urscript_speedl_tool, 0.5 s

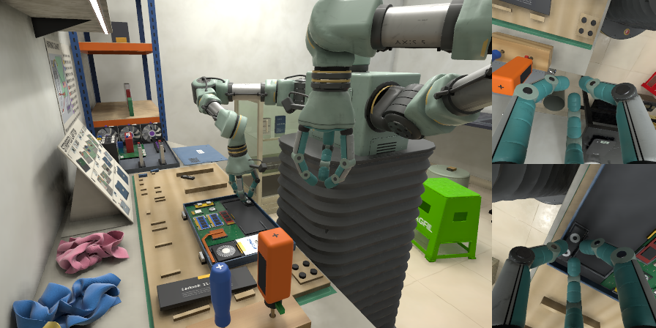R -5 416 864, 14 99 7, -92 15 -37, 19, tips 0 -18 147, 15 8 147, -15 9 147. L 133 190 467, 0 100 0, 39 0 92, 16, tips 0 16 147, 14 -8 147, -14 -8 147. Base. Camera 467, 0 33 94, 100 0 0

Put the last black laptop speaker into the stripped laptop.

speedl(in_tool([-0.017, 0.000, -0.039, 0.00, 0.00, 0.03]), a=5) # right
rq_move(214) # right
set_thumb([0.000, -0.004, 0.000]) # right
set_index([0.002, 0.001, 0.000]) # right
set_middle([-0.002, 0.001, -0.001]) # right
speedl(in_tool([0.000, 0.000, 0.000, 0.00, 0.00, 0.00]), a=5) # left
rq_move(226) # left
set_thumb([0.000, 0.000, 0.000]) # left
set_index([0.000, 0.000, 0.000]) # left
set_middle([0.000, 0.000, 0.000]) # left
set_base([0.000, 0.000, 0.000])
